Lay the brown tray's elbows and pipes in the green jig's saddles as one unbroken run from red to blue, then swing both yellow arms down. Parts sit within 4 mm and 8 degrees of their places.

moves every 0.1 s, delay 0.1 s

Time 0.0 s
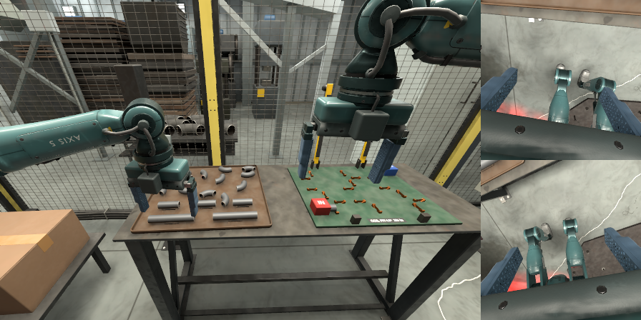C528 R542543318500600501599500489110e604501275 L458576330500600500599500488110e392532299 E507529

hold
E497510
E489534
E479561
E474576
E477569
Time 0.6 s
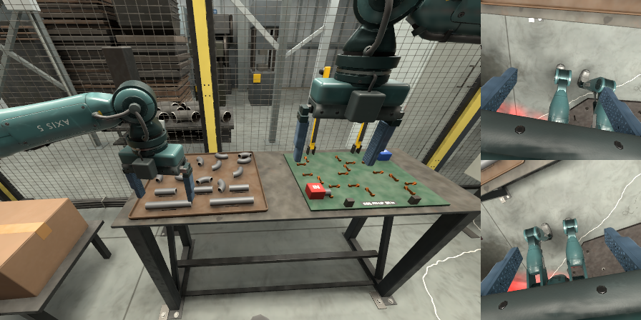C534 R539541321500600501600500492110e602499280 L455574329500600500600500491110e390530296 E505535

hold
hold
hold
hold
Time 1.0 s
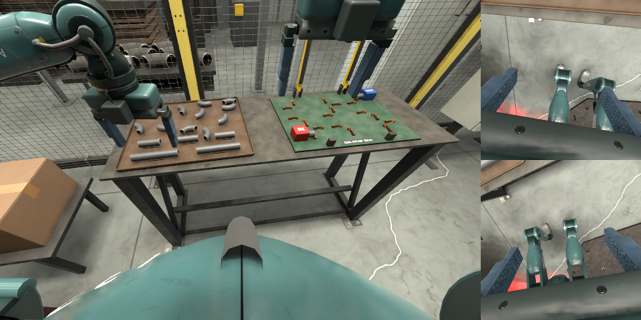C548 R532537326500600501600500500110e598495290 L448570328500600500600500499110e385526290 E500549

hold
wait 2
B502499502
B508497508
B519494518
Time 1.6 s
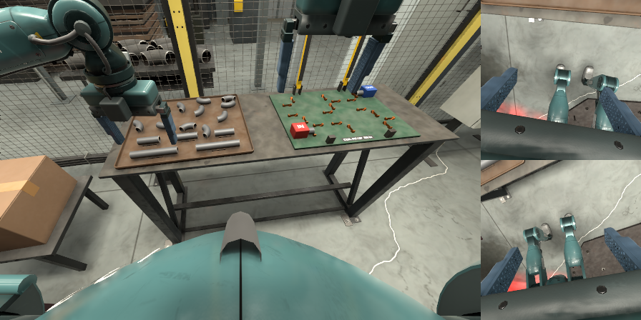C548 R532537326500600501600500500110e598495291 L447570328500600501600500499110e385526290 E500549

B531491529
B542488539
B550486547
B558485554
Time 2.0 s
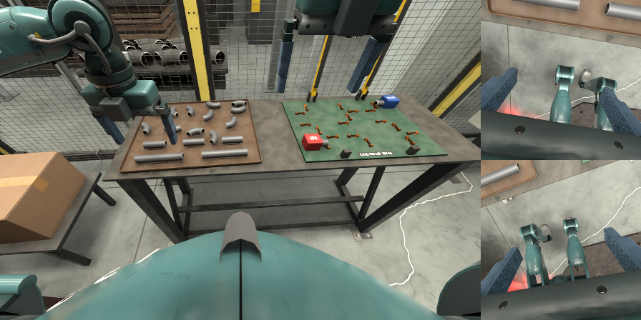C548 R532537326500600501600500500110e598495286 L447570328500600501600500499110e385526289 E500549

B562484558
B566483561
B566482562
B565483561
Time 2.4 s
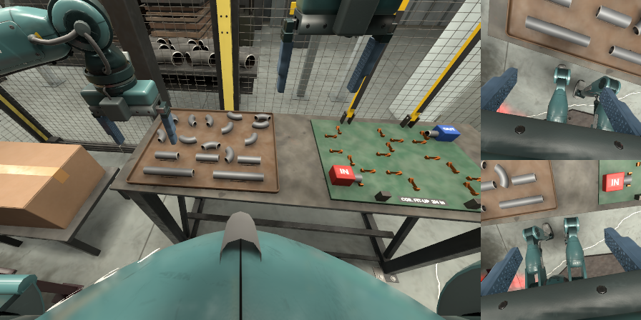C548 R532537326500600501600500500110e598495290 L447570328500600500600500499110e385526289 E500549

B560484557
B553486550
B546487544
B537489535
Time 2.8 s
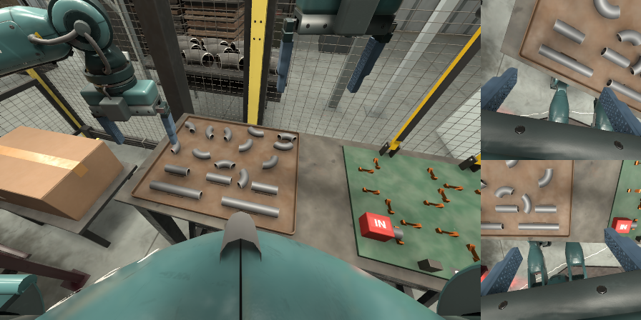C548 R532537326500600501600500500110e598495286 L447570328500600500600500499110e385526289 E500549

B526492525
B514496514
hold
hold
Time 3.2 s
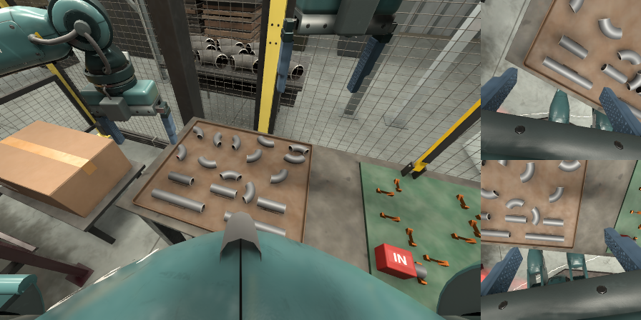C548 R532537326500600500600500500110e598495290 L447570328500600500600500499110e385526289 E500549

hold
hold
hold
R498514512500515500460 L508506512500499500460
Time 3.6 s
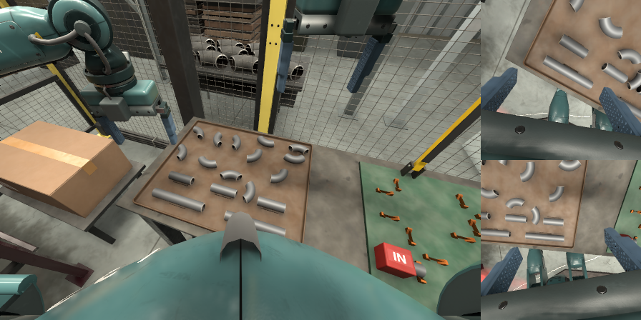C548 R532537326500600501600500500110e598495290 L447570328500600500600500499110e385526289 E500549

R496528523500530500460 L516511524500498500460
R495537530500536500460 L519515531500498500460
R495536530500536500500e486505513 L519515530500498500460
R494535528500537500500 L519515529500498500460
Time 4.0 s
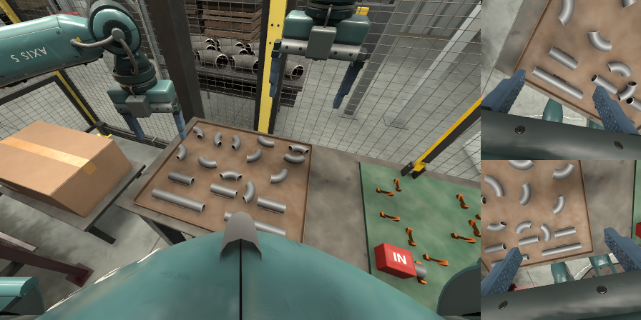C548 R530548335500600500592500461110e595497294 L453575337500600500600500501086e390527295 E500549

R495535528501537500500 L518515529500498500460
R495536528501537500460 L518516530501498500500
R495536528501536500460 L519517529501498500500
R495536527500536500460e480511515 L518518528501498500500
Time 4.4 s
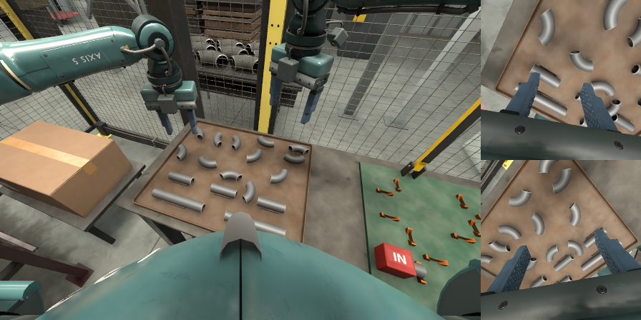C548 R528563347500600500559500419081e588500300 L461581350500600500600500504050e401529304 E500549

R495537527500536500464 L518518528500498499500
R495536527501536500500 L517519528500497499500
R495537526501537500500 L518519527
R496537526501537500500 L518520526501498500500
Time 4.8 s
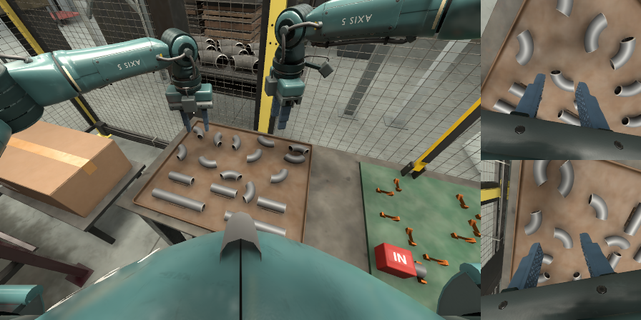C548 R525580360500600500504500400041e578508308 L469590363500600499600500508041e415534312 E500549

R496538526501537500500 L517521527501498500500
R495537526501536500500 L516521527501498500500
R495536524501535500500 L516520525501498500500
R496529519501528500500 L514517520501498500500
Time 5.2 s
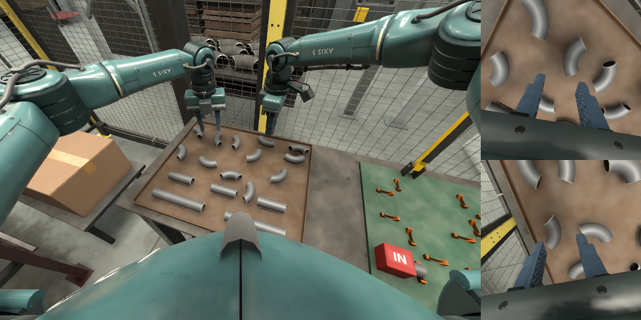C548 R523594369500600500458500409041e571516313 L475597373500600500599500511041e426537315 E500549

R497520514501519500500e488521506 L509511514
R499510507500510500500 L504505508
R500503502500504500500
hold
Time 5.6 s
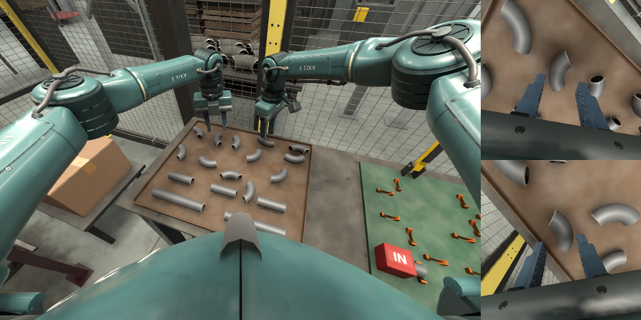C548 R523602374500600499437499422041e565525315 L478602378500600500599500512041e436540317 E500549

hold
R499514498500494500500 L498515498500504500500
R497527496500490500500 L497528496500508500500
R497530496500492500500 L497532497499507500500
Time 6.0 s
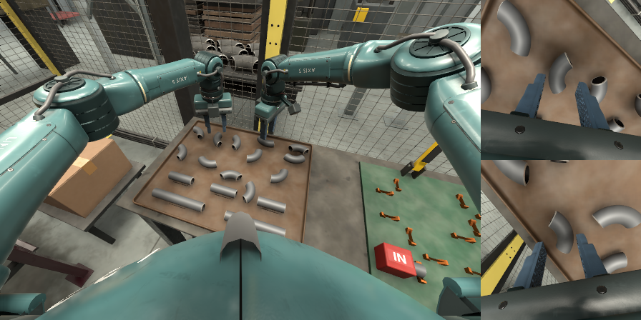C548 R522605374500600500441500419041e565525316 L478606378500600500600500508041e436541317 E500549

R499522499 L499523499
R500512500 L500512499
R500505500 L500504500
R500500500
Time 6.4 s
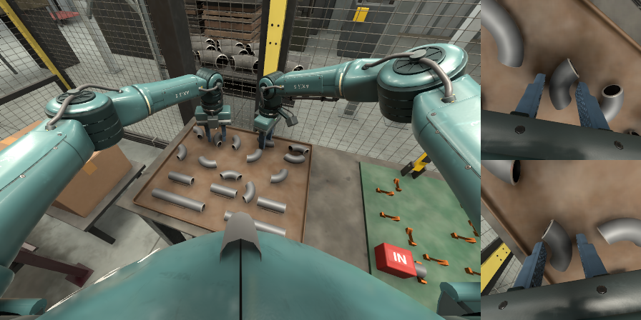C548 R522613373500600500445500417041e564531316 L477614377500600500600500504041e436546316 E500549

hold
R500499500500500500460 L501500500500500500460
L501500500500500500460
L500500500500500500461
hold
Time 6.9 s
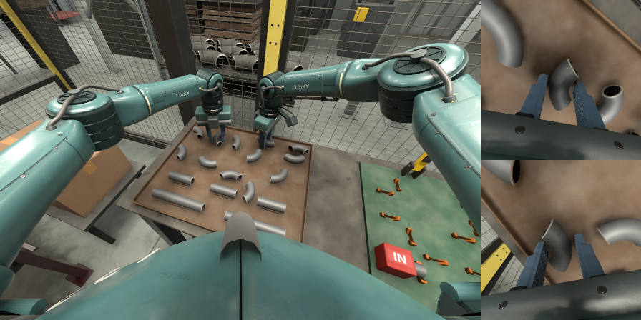C548 R522613373500600500445500417029e564531316 L478614377500600500600500504029e436547316 E500549

hold
hold
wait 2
R500483500 L500482500
R502466498 L502466498500501500500
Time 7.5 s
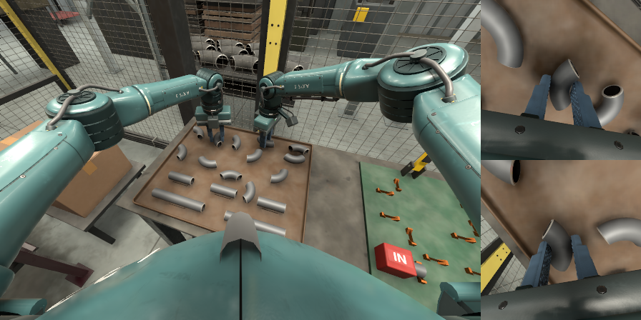C548 R522613373500600500445500417028e564531316 L477614377500600499600500504028e436547316 E500549

R512461487 L513461488501506500500
R523470473 L524470475500512500500
R531481465 L532480467499516501500
R534488462499501501500 L536487464499517500500
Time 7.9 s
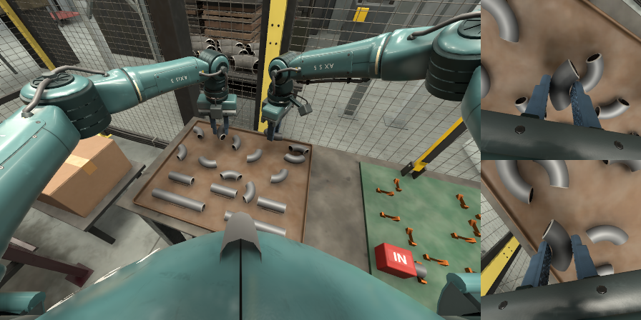C548 R528599366500600501445501417028e573520313 L484599370500600500600500492028e433540316 E500549

R534494460e548488478 L537494463500517500500e507493501
R534497460e547493476 L537497464500516500500
R535501459e546501475 L537500463499516500500
R535503459e545506472 L537502463499516500500
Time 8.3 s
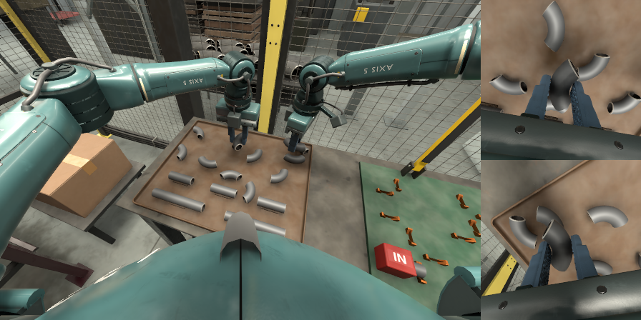C548 R542596350499600501444500417028e593514304 L500597355499600500595501469028e436537317 E500549

R534505460499501500500e542508470 L536505464500516500500
R532506462e540514469 L535506465500516500500
R526505470e531514474 L528505471500513500500
R518504478 L520504480499509500500
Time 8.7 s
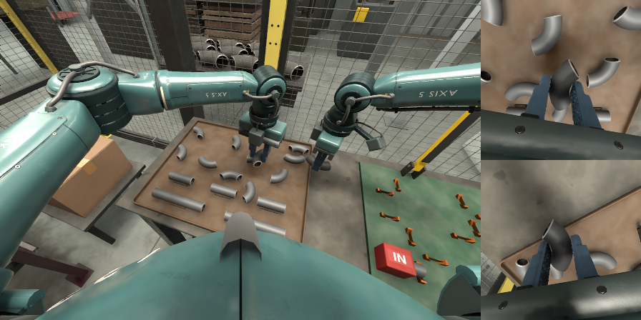C548 R556598334499600501443500418028e611517292 L515599341499600500585501448028e444537317 E500549

R509502489 L510502491499504500500
R503501496 L503500497
hold
hold
hold
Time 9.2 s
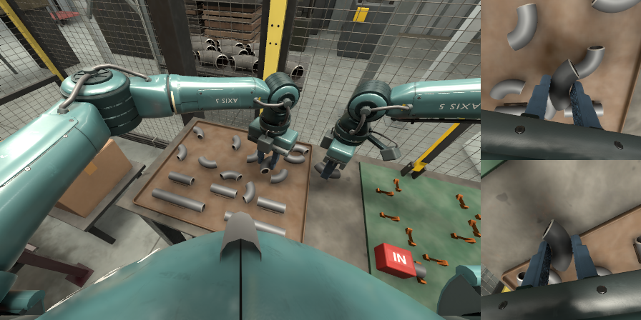C548 R560599330500600500443500418028e617520286 L518600337499600499582500443028e448538317 E500549

B499498498
B499494493
B500489488
B500485484
B500481480
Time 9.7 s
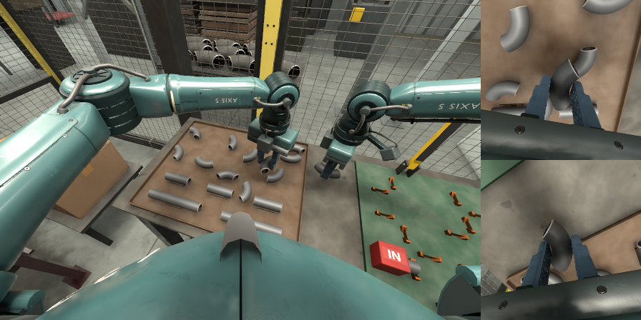C548 R560599330500600500443500418028e617520286 L518600337499600499582500443028e448538317 E500549

B500477476
B500473472
B499470469
B499467466
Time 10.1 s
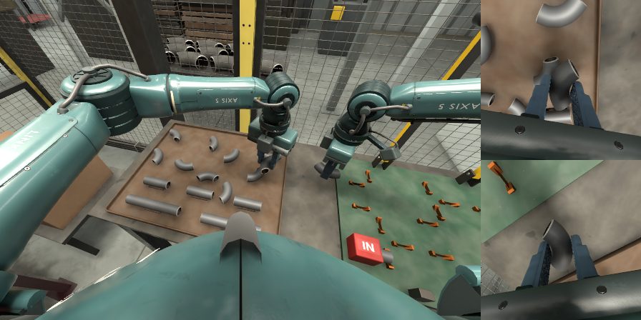C548 R560599330500600500443500418028e617520286 L518600337499600499582500443028e448538317 E500549

B499465463
B499463461
B499462460
B498461459
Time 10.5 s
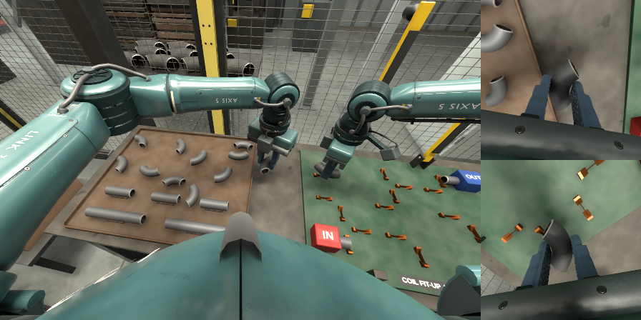C548 R560599330499600500443500418028e617520286 L518600337499600499582501443028e448538317 E500549

B498461458
B499461458
B499461459
B499463461
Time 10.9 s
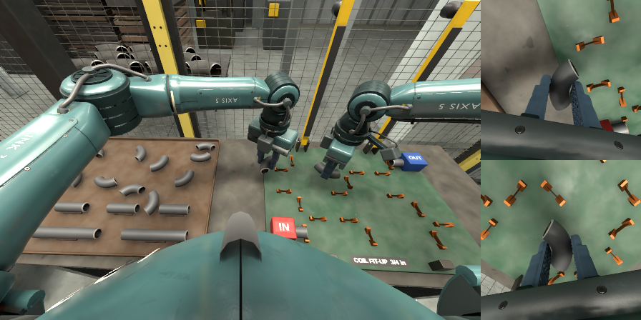C548 R560599330499600500443500418028e617520286 L518600337499600499582501443028e448538317 E500549

B499464463
B499467465
L500500500 B499469468
B499473471
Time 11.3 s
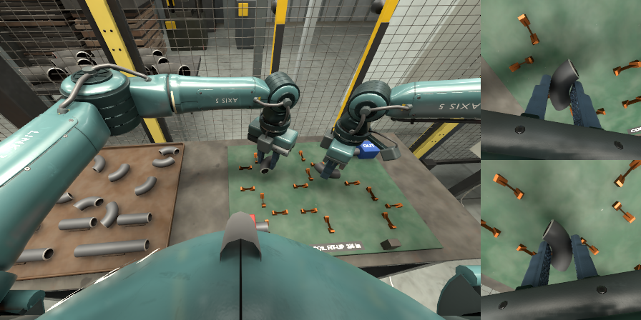C548 R560599330499600500443500418028e617520286 L518600337499600499582501443028e448538317 E500549

B500476475
B500480479
B500484483
B500488487
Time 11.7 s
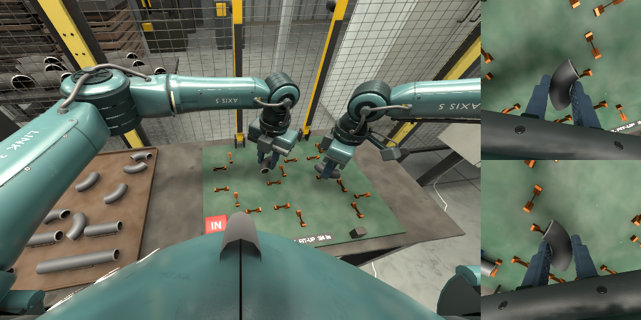C548 R560599330499600500443500418028e617520286 L518600337499600499582501443028e448538317 E500549

B500492492
hold
hold
hold
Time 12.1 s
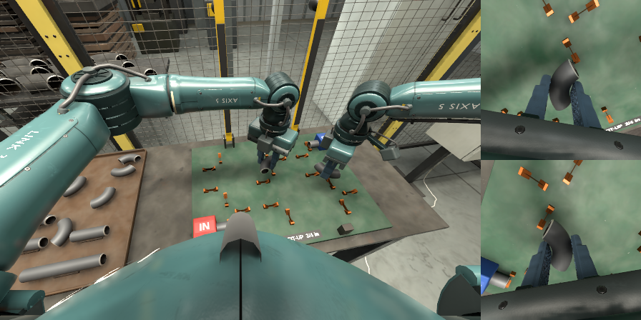C548 R560600330499600500443500418028e617520286 L518600337499600499582501443028e448538317 E500549

R501513503500501500500 L500514503
R503526506 L501527505
R502528506500501500500e499520507 L501529504500499499500
R500520503 L500520502
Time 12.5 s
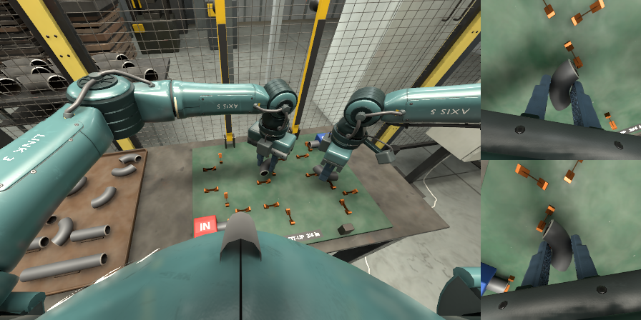C548 R560605331499600500443500418028e616522288 L518606338499600499582500443028e449541317 E500549

R500512500 L499512500500500500500
R500507500 L500507500
hold
hold
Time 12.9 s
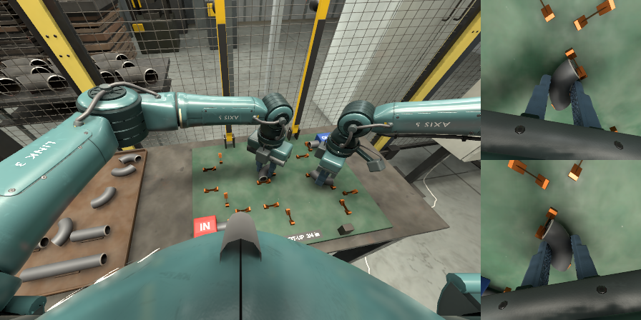C548 R560611332499600500442500418028e616527289 L518612338499600499583500443028e449545317 E500549

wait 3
R501499499
hold
hold
R500500500
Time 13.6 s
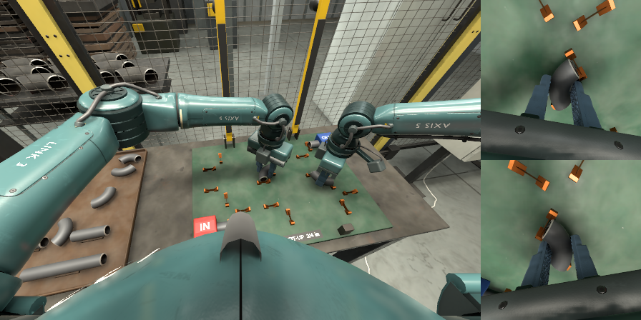C548 R561611332499600500442500418028e616527289 L519612338499600499583500444028e449545317 E500549

hold
R500500500500500500513 L500500500500500500513
hold
hold
hold
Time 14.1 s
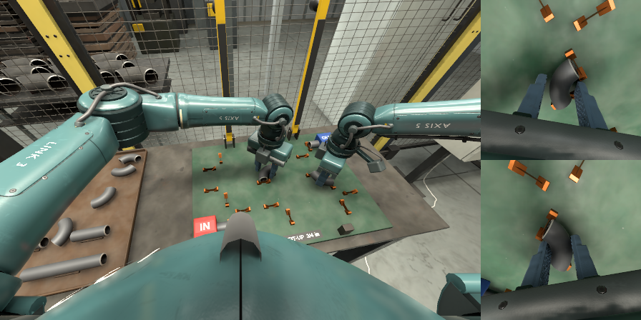C548 R561611332499600500442500418028e616527289 L519612338499600499583500444041e449545317 E500549

hold
hold
hold
hold
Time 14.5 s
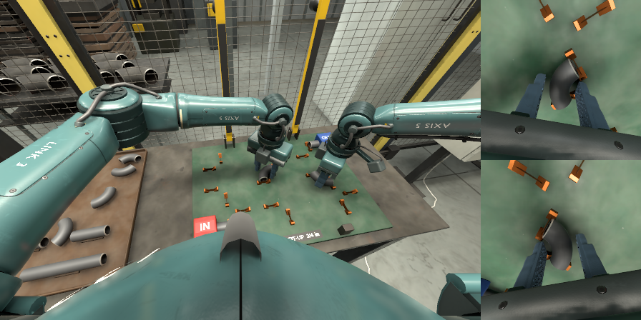C548 R561611332499600500442500418041e616527289 L519612338499600499583500444041e449545317 E500549

R500498500 L500498500
R500485500 L500484500
R497472500500499500500 L496471500500499500500
R481472501500492500500 L478472501500495500500
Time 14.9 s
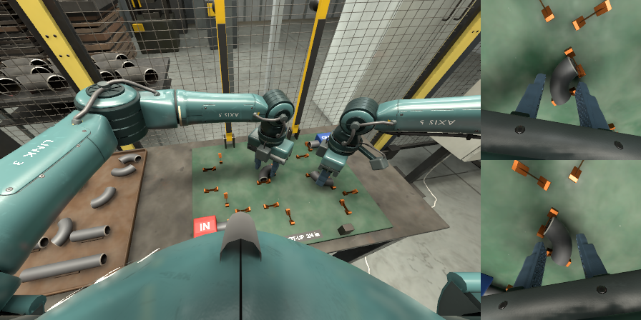C548 R560605332499600500443500418041e617525288 L518606338499600499583500444041e448541317 E500549

R464482501500484500500 L458481504500490500500
R455489503500479500500 L445488506500487500500
R453491503500478500500e468491527 L443491505500487500500
R454493503500479500500 L445493504500488500500
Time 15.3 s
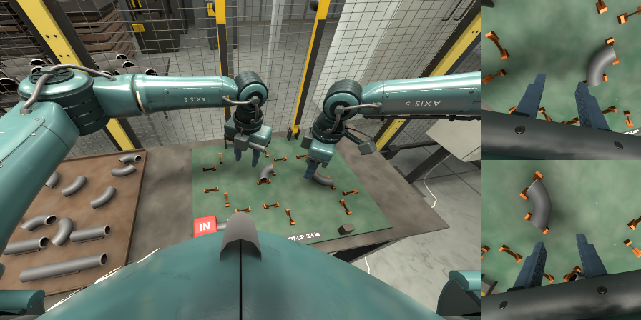C548 R543599332499600500466500406041e607521297 L498600340500600500591500458041e428537316 E500549

R454494504500479500500 L445495505500488500500
R453496506500479500500 L443496505499487500500
R453497508500479500500 L444497505499488500500
R453499509500479501500 L444498505500488501500
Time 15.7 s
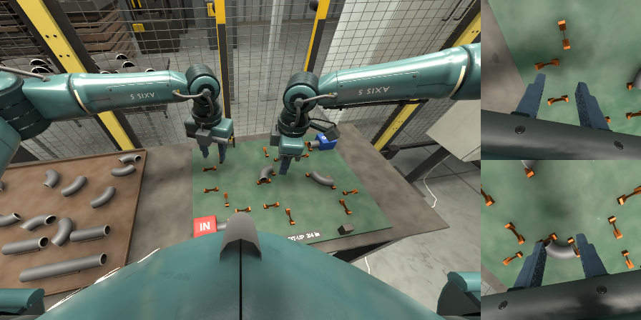C548 R524597335500600500497500400041e591520307 L474598342500600499597499475041e408536309 E500549

R454500511501479501500e459502517 L445499505500487501500
R456501512501479500500 L445500505500487500500
R455501514501479500500 L444502505500488500500
R455503516500480501500 L444504505500488501500
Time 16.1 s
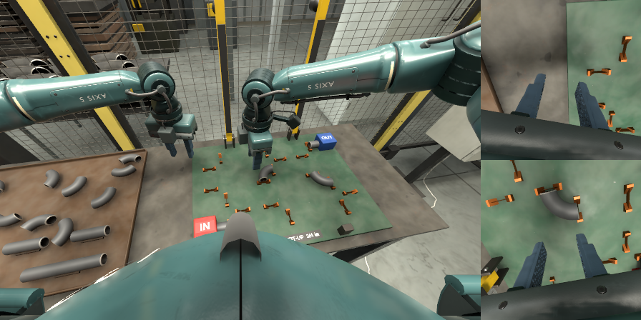C548 R504598339500600500527500404041e573523314 L451598344500600500600500493041e393537298 E500549

R456504517500479501500 L444504505500487501500
R457505517501479500500 L445505505500487500500
R456505518501479500500 L444506506500487500500e479500476
R456506519501479500500 L445507505500488500500e483499478
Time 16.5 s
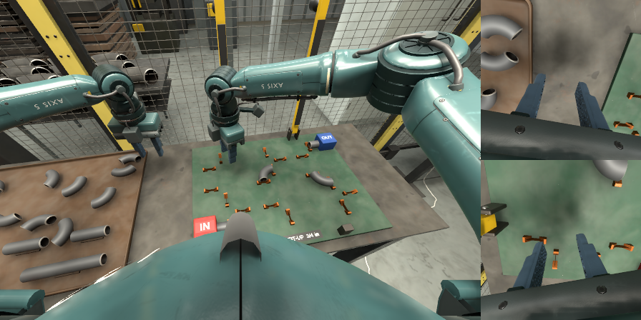C548 R486600346500600500555500416041e554529316 L428600346500600500599500512041e382538288 E500549

R459506520501480501500 L447506505500488501500
R467505516501484501500 L457506504500490500500
R477504511501489500500 L470504503500493500500
R489502506501494500500 L485502501
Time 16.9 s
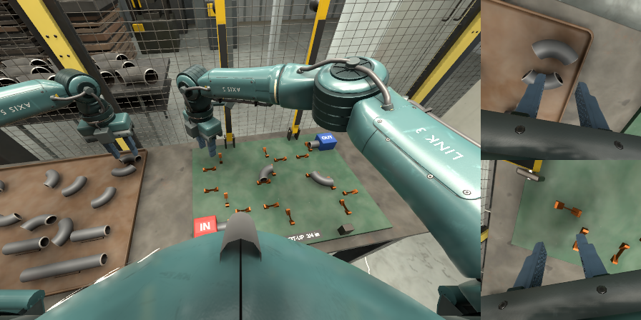C548 R472602352499600500572501430041e539534314 L411602347500600500597500525041e378538282 E500549

hold
hold
hold
hold
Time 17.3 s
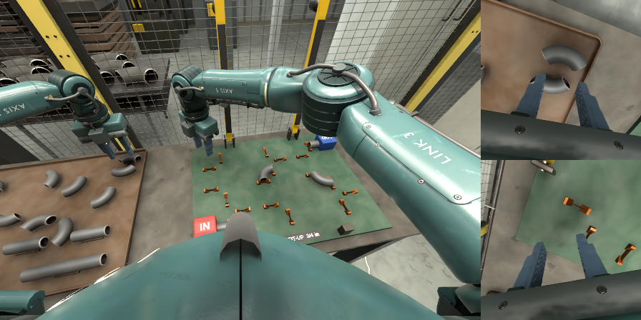C548 R471602353499600500574501433041e535535313 L408603347500600500596500526041e377538280 E500549

hold
R500500501
L501499501
R500500501
L501500500
hold
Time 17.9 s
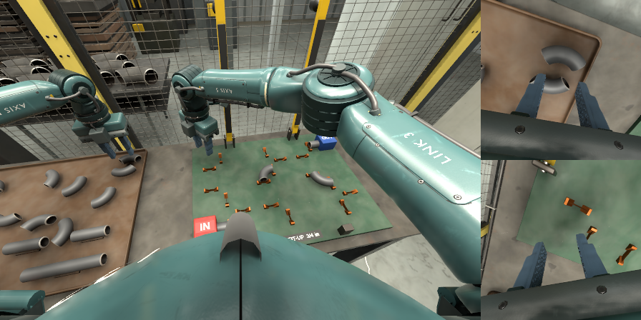C548 R471602353499600501574501433041e535535313 L408602347500600500596500526041e377538281 E500549

hold
B500501501
B500504504
B500510509
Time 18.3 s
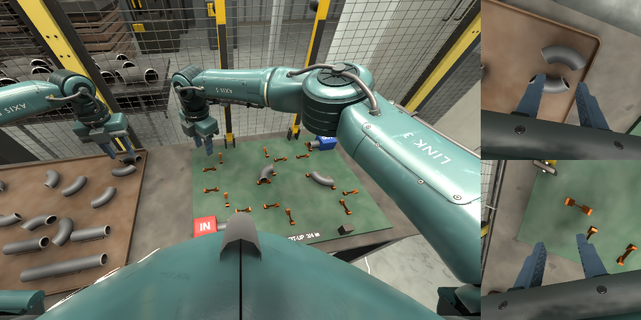C548 R471602353499600501574501433041e534535313 L408602347500600500596500526041e377538281 E500549

B500516515
B500521520
B499526524
B499530528
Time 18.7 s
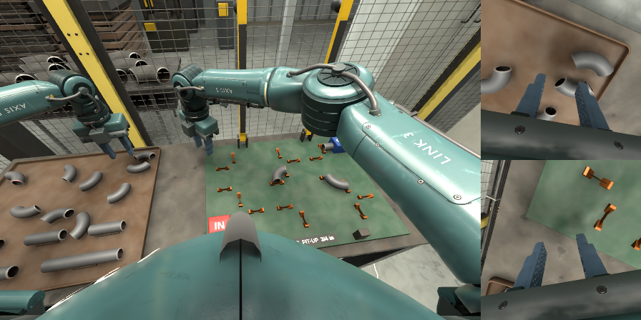C548 R471602353499600501574501433041e536535313 L409603347500600500596500526041e379538282 E500549

B499533531
B499535533
B499537535
B499537536
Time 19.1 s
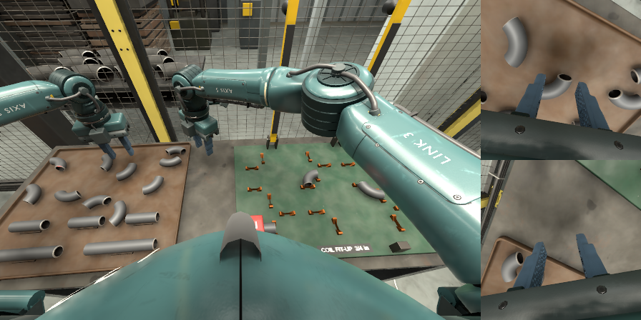C548 R471602353499600501574501433041e537535313 L409603347500600500596500526041e380538282 E500549

B499537536
B499537535
B499536534
B499533531
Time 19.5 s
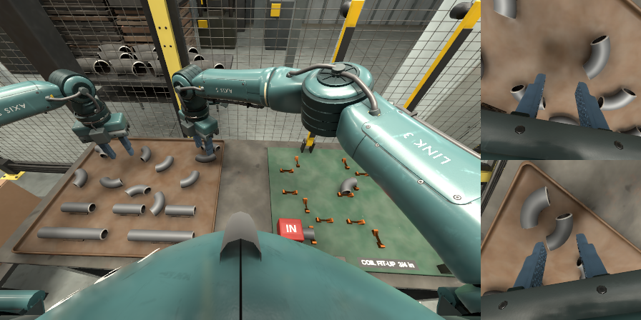C548 R471602353499600501574501433041e537535313 L409603347500600500596500526041e380538282 E500549

B499529528
B500525524
B500521521
B500517516
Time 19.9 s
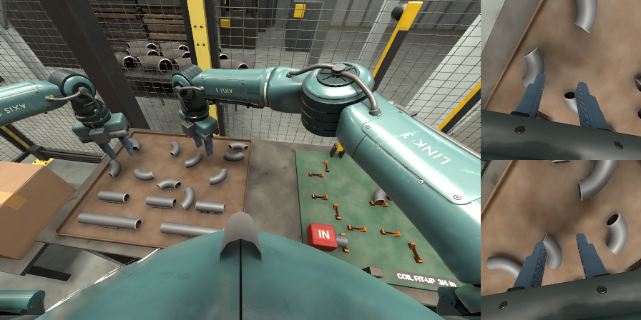C548 R471602353499600501574501433041e536535313 L409603347500600500596500526041e379538282 E500549

B500511510
B500505505
hold
hold
